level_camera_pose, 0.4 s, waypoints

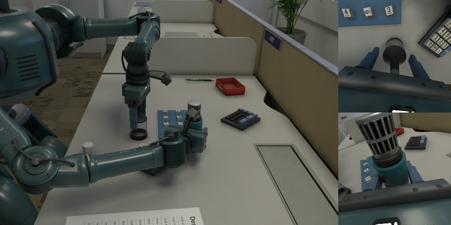R 88 473 829, 33 22 92, 94 1 -34, 53. L -85 464 872, -1 100 0, -22 0 -98, 75. Base. Camera 528, 1 45 89, 100 -2 0
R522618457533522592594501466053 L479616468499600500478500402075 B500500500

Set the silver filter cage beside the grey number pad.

R522619457533522592594500466043 L479599468499600500478500402075
